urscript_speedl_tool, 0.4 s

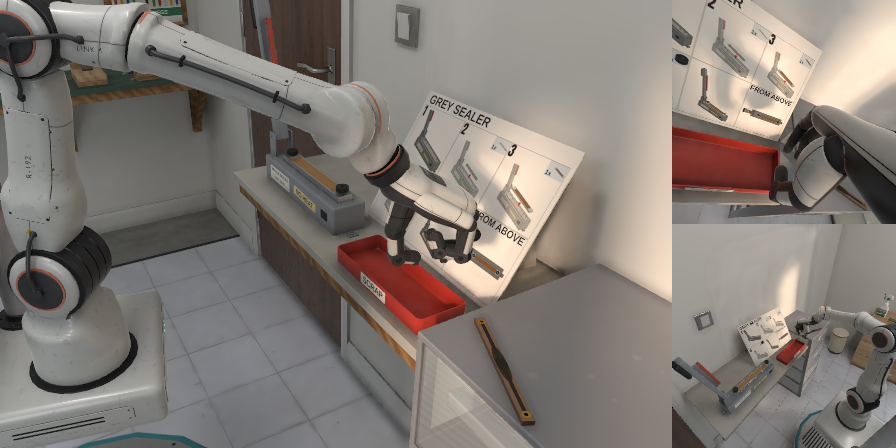R 145 480 772, 0 100 6, 99 -1 15, 13, tips 24 42 155, 24 91 157, 9 62 105, -14 57 94, -30 56 84. Base. Camera 592, 0 47 88, 100 0 0

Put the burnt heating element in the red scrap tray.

speedl(in_tool([-0.219, 0.050, -0.008, 0.01, 0.02, 0.08]), a=5)
rq_move(234)
set_thumb([-0.001, 0.003, -0.001])
set_index([0.001, -0.007, -0.003])
set_middle([0.000, 0.001, -0.002])
set_ring([0.000, 0.000, 0.000])
set_little([0.000, 0.000, 0.000])
set_base([0.000, 0.000, 0.000])
